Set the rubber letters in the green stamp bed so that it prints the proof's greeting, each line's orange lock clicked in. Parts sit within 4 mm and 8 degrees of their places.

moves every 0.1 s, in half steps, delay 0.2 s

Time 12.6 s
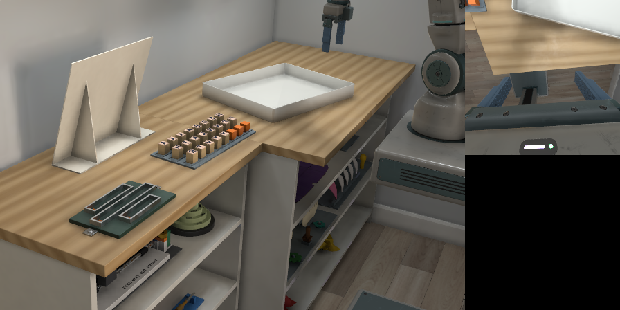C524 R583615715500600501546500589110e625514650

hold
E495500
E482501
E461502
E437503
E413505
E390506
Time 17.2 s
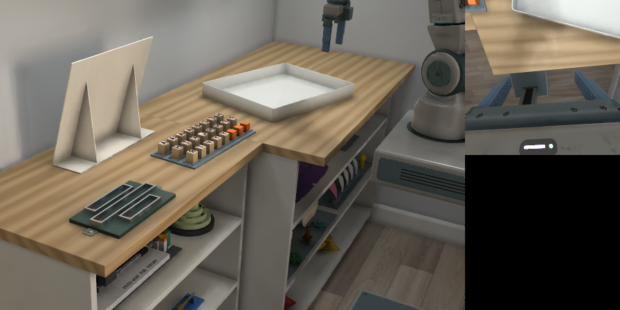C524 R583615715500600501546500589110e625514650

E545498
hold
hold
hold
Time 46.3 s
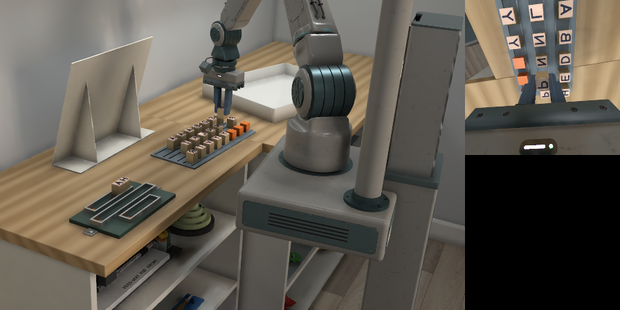C524 R502658681500600501415499552021e537534633

R437498383498498501500
R437500383
R435500385499498498500
R437502383500496500500
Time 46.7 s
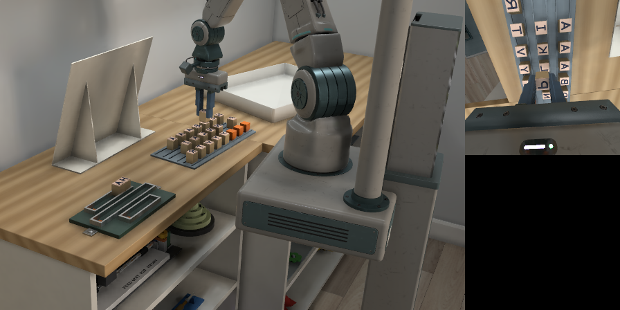C524 R489655658500600501414499551021e531527621

R437500383
R437500383498498501500
R435500385497498500500
R437502386500496500500
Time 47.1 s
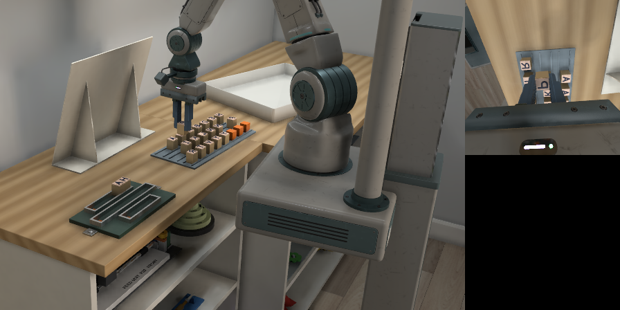C524 R476655633500600501413499549021e522525610

R437500386
R437500383500498500500
R437500383
R435502385498498501500
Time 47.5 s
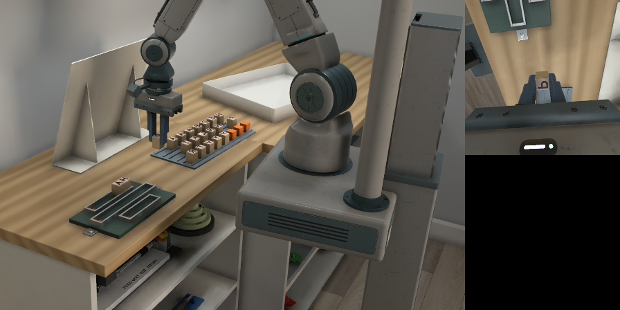C524 R462655609499600501412499547021e513525599

R438504388498496501500
R444512398
R452520415
R468528443
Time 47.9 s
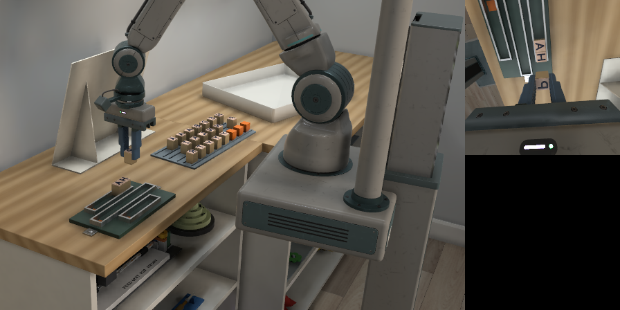C524 R449655585499600501411499546021e503528588

R483530470
R494520489
hold
hold
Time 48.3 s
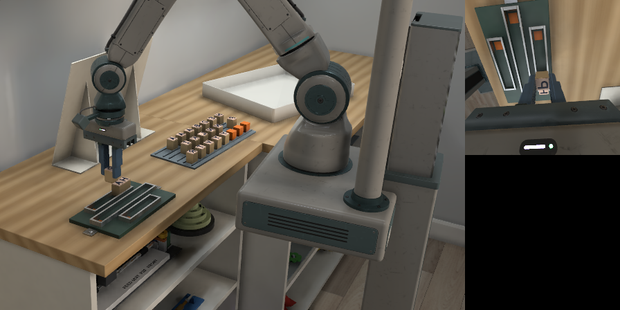C524 R442661571499600500411499546021e495533582

hold
hold
R503508500
R504518499
R503526500
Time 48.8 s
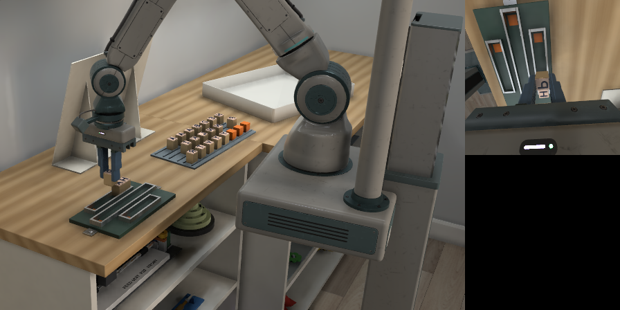C524 R441662571499600500411499546021e494533582

R503530500
R503530503
R504526505
R503520503
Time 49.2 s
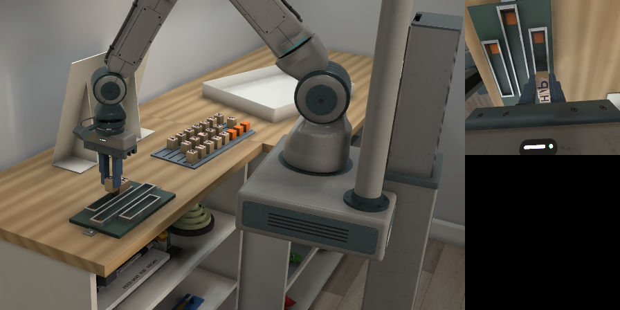C524 R442666571499600500411499546021e491536582

R501516502
hold
hold
hold
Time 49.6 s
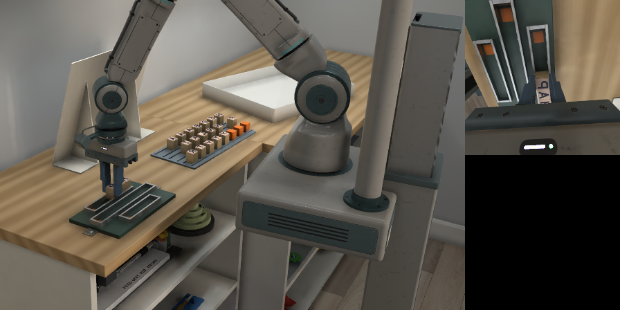C524 R442671571499600500411499546021e489538582

hold
R501502502500500500513
hold
hold
hold
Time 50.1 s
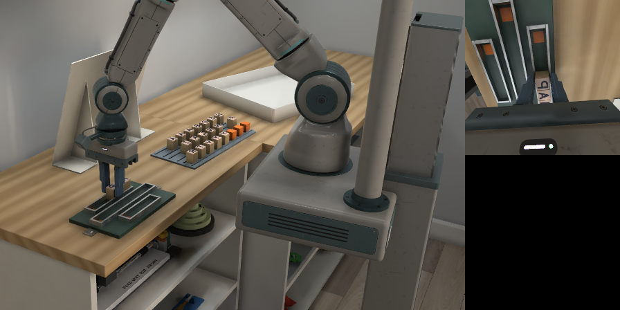C524 R442671572499600500411499546034e489538582

R500484500
R500454500
R511432522
R533430561
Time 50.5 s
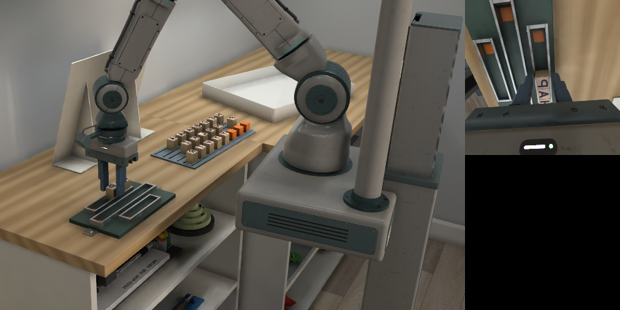C524 R442669572499600500411499546034e489538582

R552450597
R563474614
R566490620499502498500
R566496620
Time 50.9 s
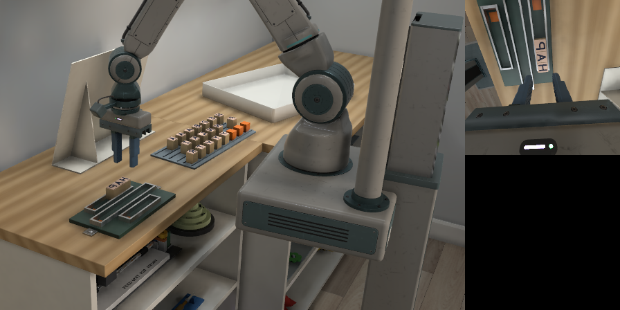C524 R448658583499600500411499546034e502529588

R567500621500502500500
R567500621502502499500
R567500621502502499500e541496546
R566500620500502500500
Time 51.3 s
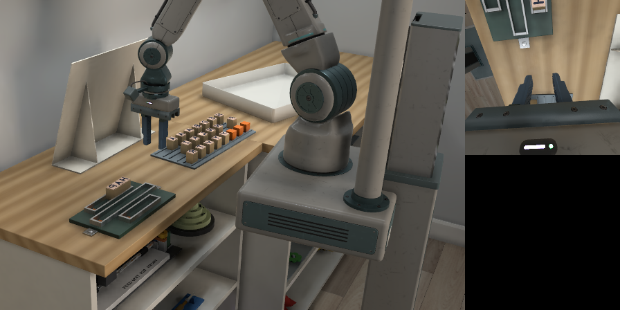C524 R464656611499600500412499547034e512525601

R566500620500504500500
R565500622
R565500622
R567498621502502499500
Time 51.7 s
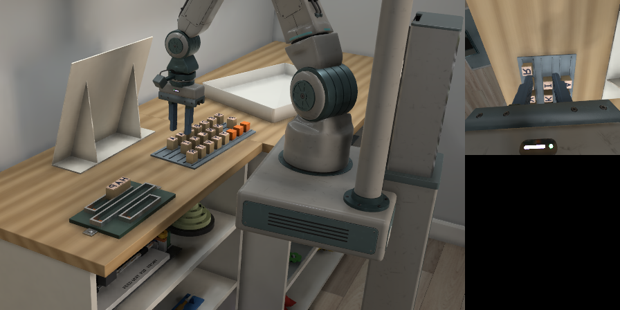C524 R478656637499600500413499549034e522525611

R567500621
R564500621500502500500
R564500621500502500500
R565500622
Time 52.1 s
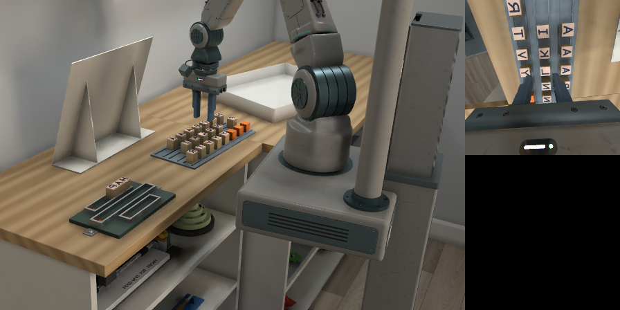C524 R492656663500600500413500549034e531529623

R563508614503502500500
R555518600
R540528576500502500500
R524536545
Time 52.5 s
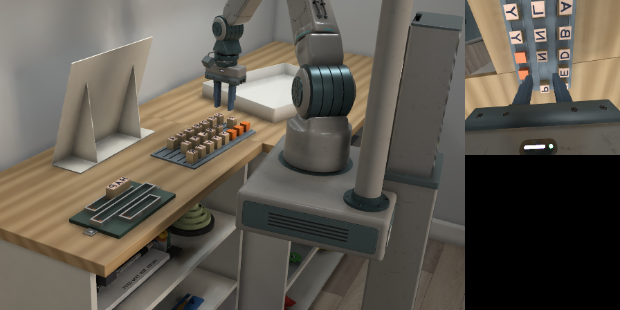C524 R506657687500600501414500551034e540535635

R511532519
R502516506
hold
hold
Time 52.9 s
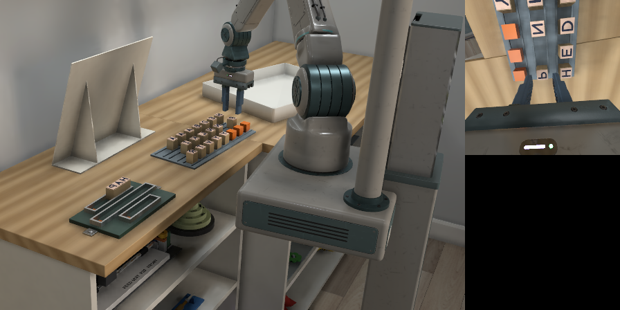C524 R511663696500600500414500551034e543543642

hold
hold
R502514499
R502530499500502500500
R502538499
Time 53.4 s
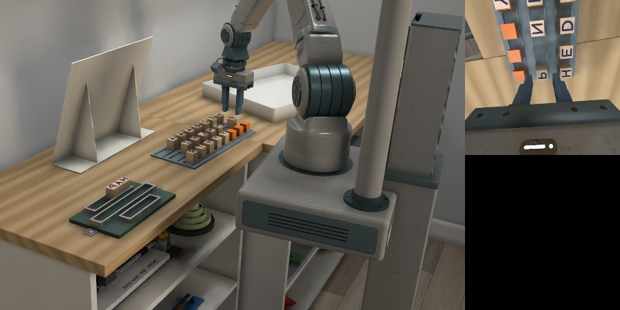C524 R511664696500600500414500551034e543543643

R500532500
R500524500
R500514500502500499479
R500506500
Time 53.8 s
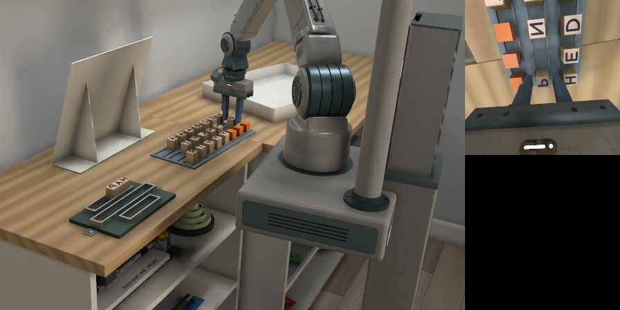C524 R511671696500600500415500552034e541546645

R500502500500500500500
hold
R500496500
R500472500
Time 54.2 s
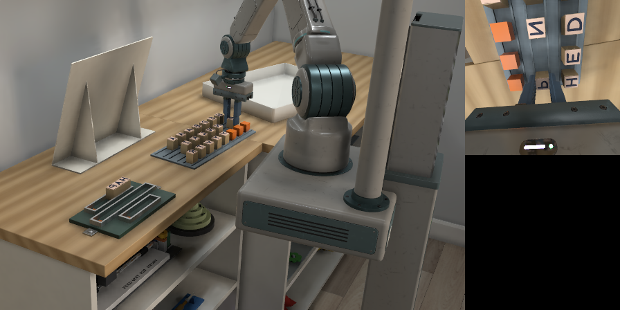C524 R511672696500600501415500552021e541547646

R498442494
R484422469
R467424439
R449448410500498500500
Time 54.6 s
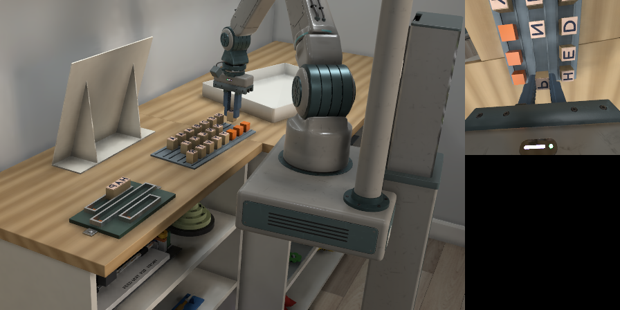C524 R510664695500600501415500552021e542544643

R440474391
R437492383
R436498382499498498500
R436500382
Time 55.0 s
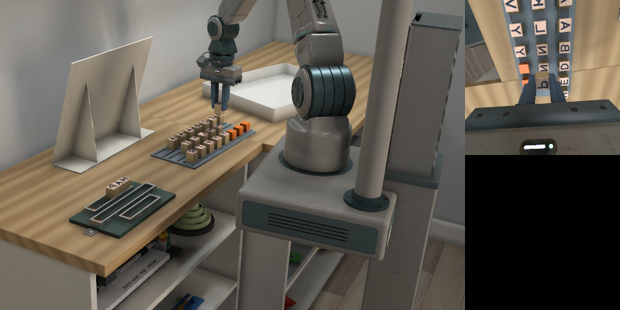C524 R500655675500600501414499551021e538532631

R437500383498498501500
R437500383498498501500
R437500383500496500500
R436500382
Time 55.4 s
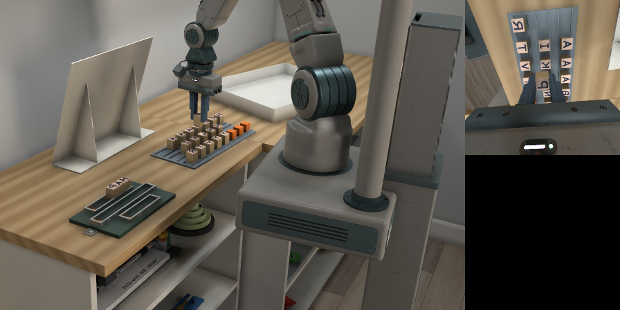C524 R487655654500600501414500550021e530527620

R437500383
R437502383498498501500
R437502383
R437500383498498501500
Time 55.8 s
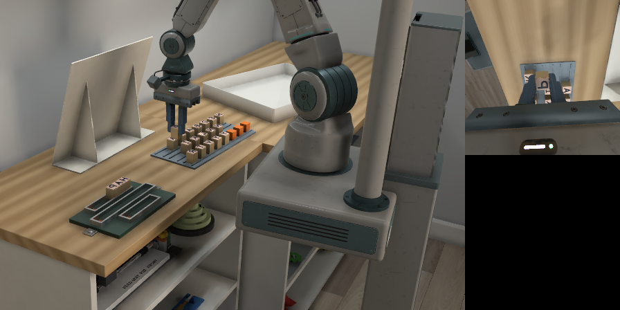C524 R472655626500600501413500549021e521524608

R437500383500496500500
R435500385
R435502385
R437502383498498501500
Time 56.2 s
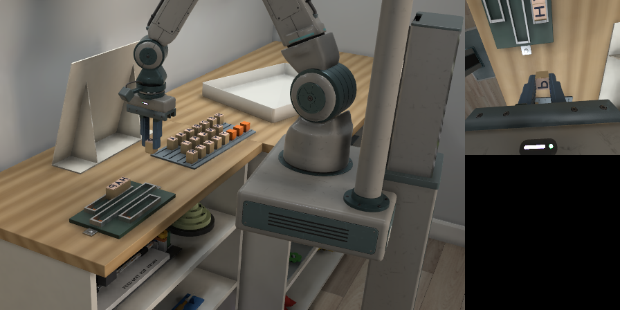C524 R459655601500600501412499547021e511525598

R438502385
R443510397
R452518415500498500500
R468528443
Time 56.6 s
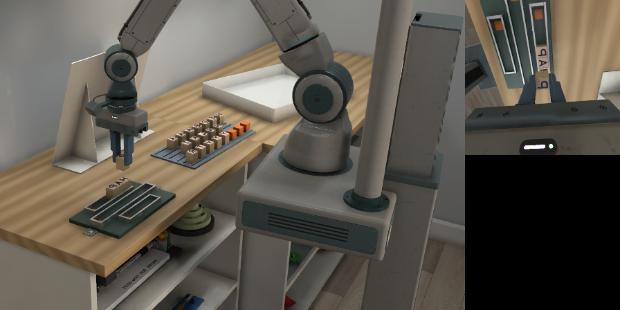C524 R445656577499600500411499546021e502528587

R483530467
R494520487
R497506497
hold
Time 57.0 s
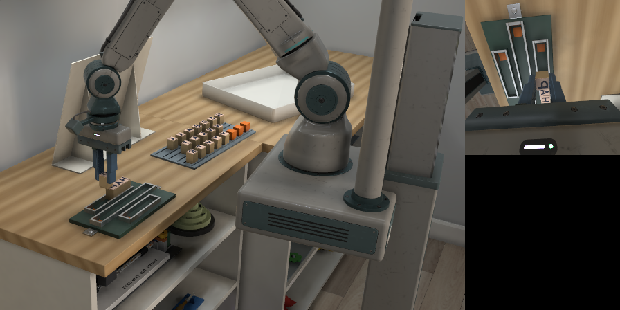C524 R440661566500600500411500545021e493534580

hold
R500510500
R500518500
R498526501
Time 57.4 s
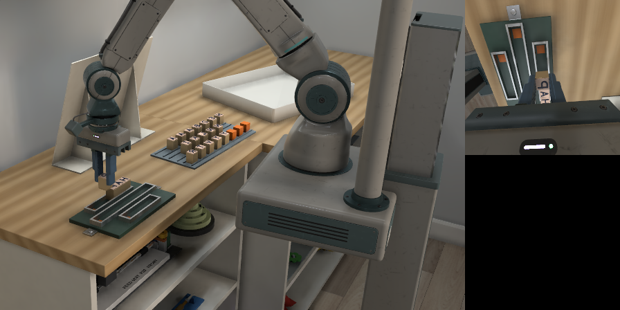C524 R439662566499600500411499545021e493534580

R500530503498500501500
R503530503
R503526503
R501520502
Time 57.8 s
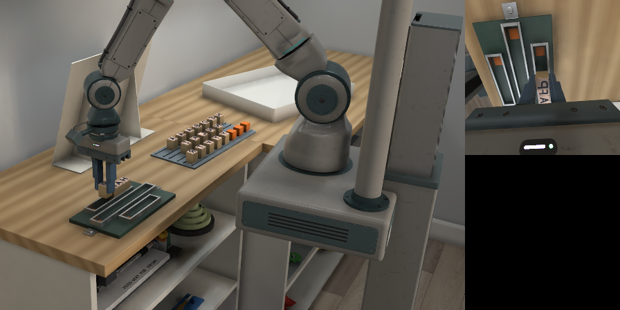C524 R439668566499600500411499545021e490537580

R501516502
R501508502
hold
hold
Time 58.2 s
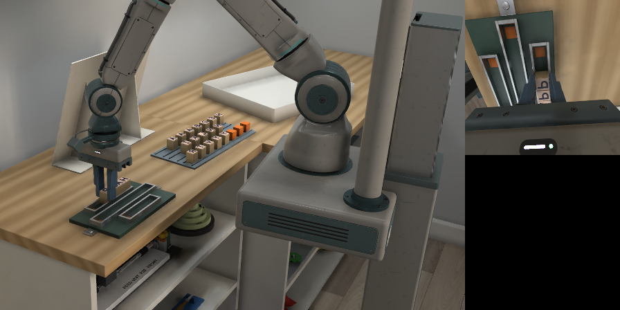C524 R440671566499600499411499545021e487539580

R500500500
hold
hold
hold
R500500500500500500513
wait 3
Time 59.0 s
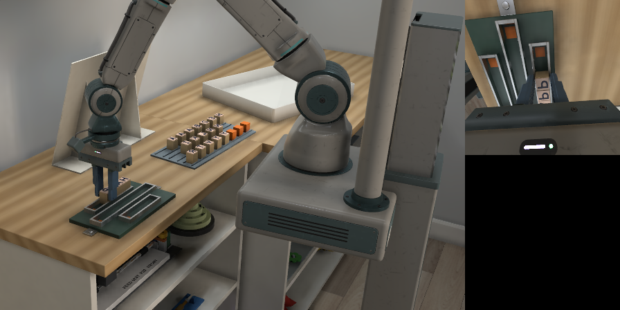C524 R440671566499600500411499545034e487540580

R500490500
R501464502
R510440515
R532434548
R554446580500502500500
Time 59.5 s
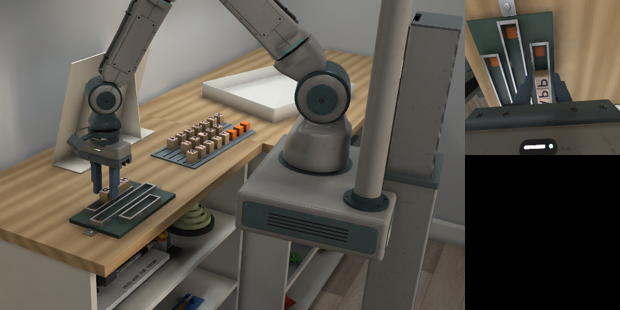C524 R439668566499600500411499545034e489538580

R567468600
R574486608500502497500
R575496609500504497500
R575498609
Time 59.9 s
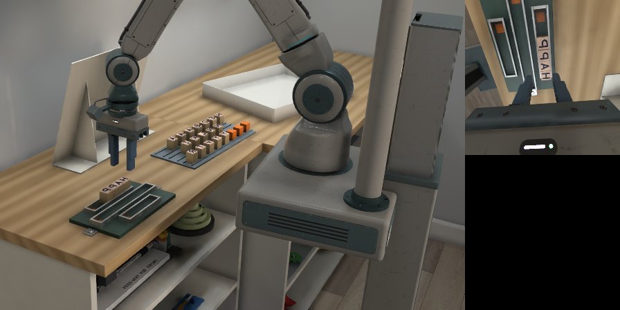C524 R449657581498600500411499546034e502528588

R576500611500502500500
R576500611500502500500
R575500609
R575500609502504499500
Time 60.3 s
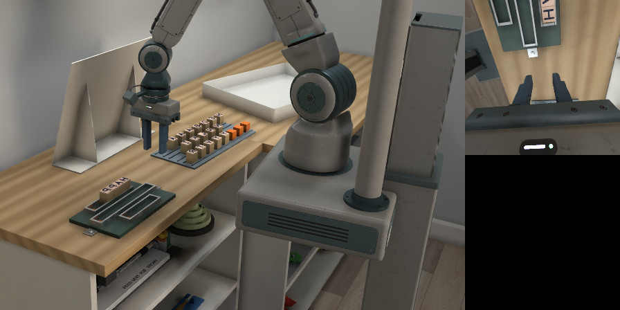C524 R465656604499600500412499548034e513524599

R574500610
R574500610
R574502610500502500500
R571506605500504500500
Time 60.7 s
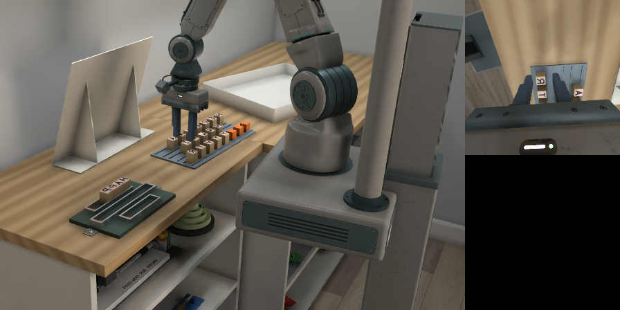C524 R481656627500600500413500550034e524523609

R564516593
R550528573
R529536544
R514532520
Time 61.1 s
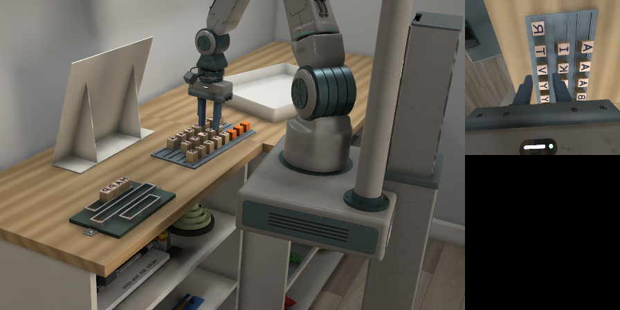C524 R496658649500600500414500551034e534526620

R504518507
R501504502
hold
hold
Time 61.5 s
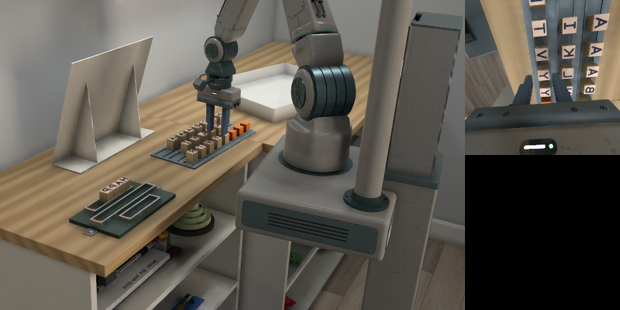C524 R500664656500600500414500551034e534530626

R497514500
R496528501502502499500
R498534501
R500530500
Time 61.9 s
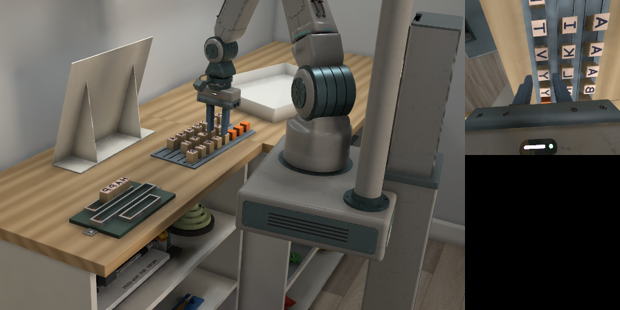C524 R500665655500600500414500551034e533530626

R502522499
R500514500500500500479
hold
R500502500
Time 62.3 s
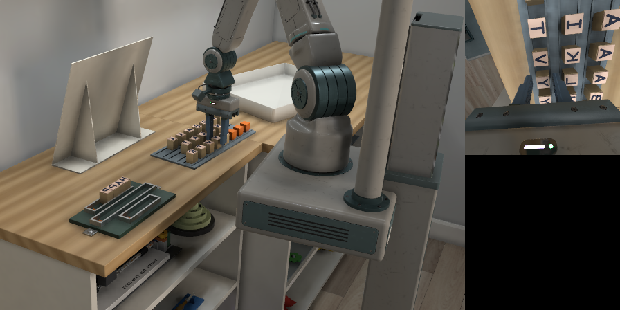C524 R500671656500600501415500552034e529534629

hold
hold
hold
hold
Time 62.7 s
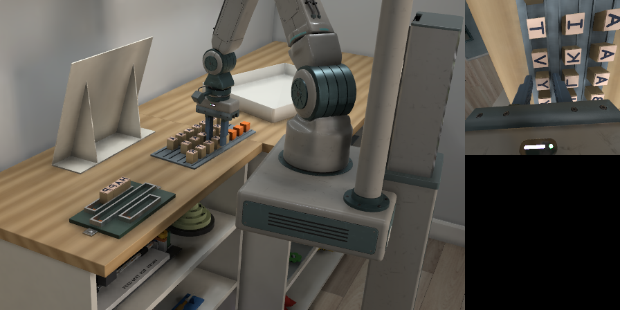C524 R500672656500600501415500552034e529535630

hold
R500496500
R500472500
R496444495
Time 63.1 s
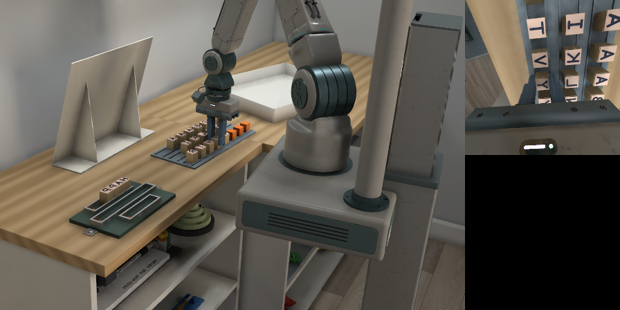C524 R500672656500600501415500552021e529535630

R482426476
R466424450
R448446421500498500500
R435472400499496498500
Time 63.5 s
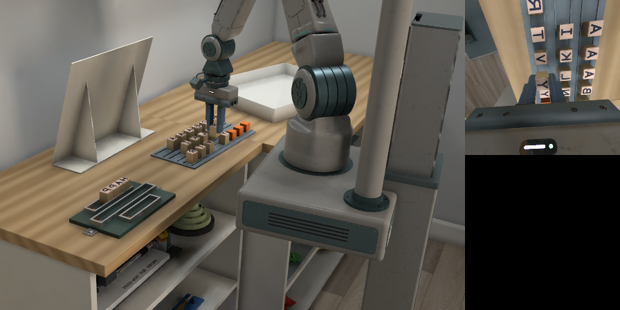C524 R498660652500600501415500552021e533528624

R429492395
R427498394498498501500
R429500393498498501500
R430500394
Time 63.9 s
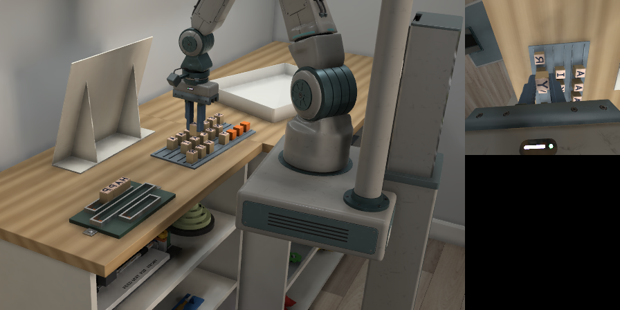C524 R484655632501600501414500550021e528523611

R429502395500498500500
R429502395500496500500
R429502393
R429500393498498501500
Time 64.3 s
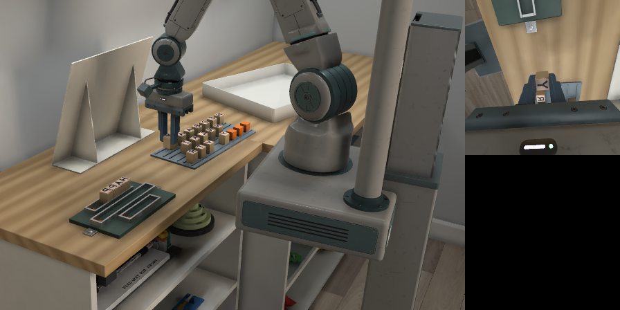C524 R469655610500600501413500549021e518523602

R427500394498498501500
R429500395
R429502395500496500500
R430504397
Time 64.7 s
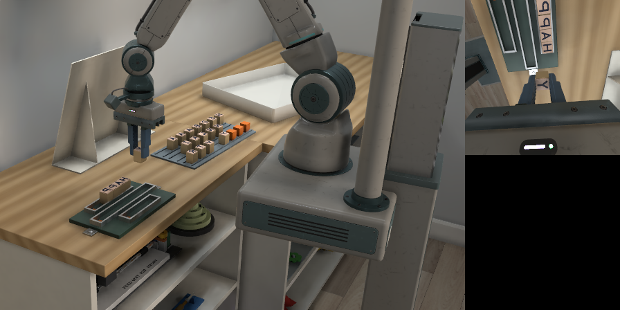C524 R454655587500600500412500548021e508526592

R439512408
R450520424
R466526450500498503500
R480528473
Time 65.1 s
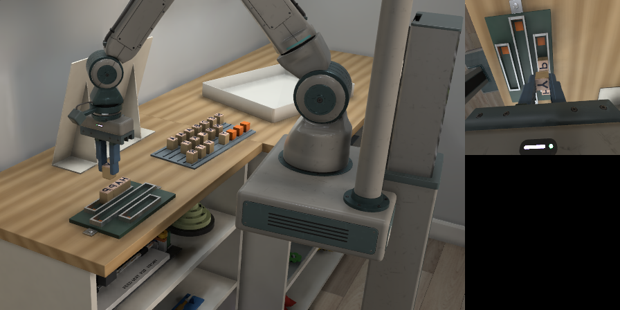C524 R441656568500600500411500546021e497531583

R493520488498500501500
hold
hold
hold
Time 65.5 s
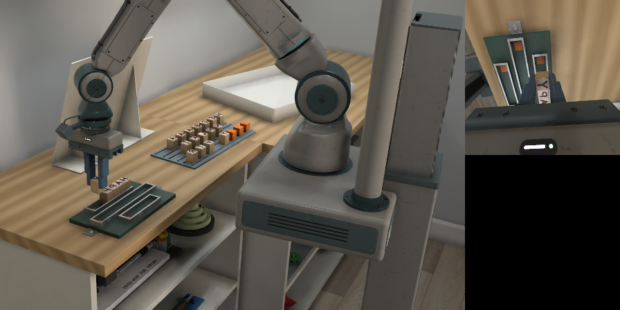C524 R436661561500600500411500546021e491536579

hold
R503500500
R504500499
R504508499
R502518499
R501528502
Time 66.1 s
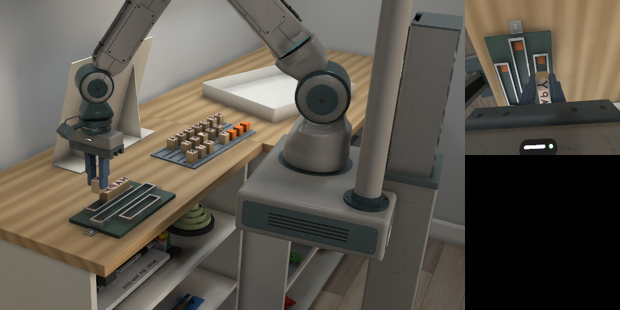C524 R437661561499600500411500546021e491536579

R500530503
R501528504
R503526503
R503520503
